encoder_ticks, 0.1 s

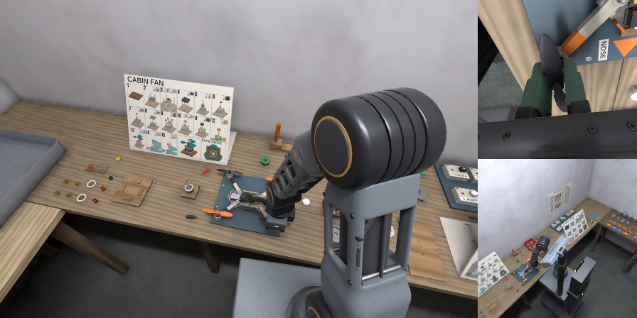R joints -23 23 142 -2 15 -61, 314 108 60, 0 -1 -100, 100 -7 0, 17. Torso joints 527. Base. Head 8 52. Camera 14 177 748, 61 9 -79, 14 -99 0
1783,2311,3666,2028,2217,1353,17,527,0,0,2048,2140,2640

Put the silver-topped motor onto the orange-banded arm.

1783,2316,3666,2028,2212,1353,13,527,0,0,2048,2140,2640
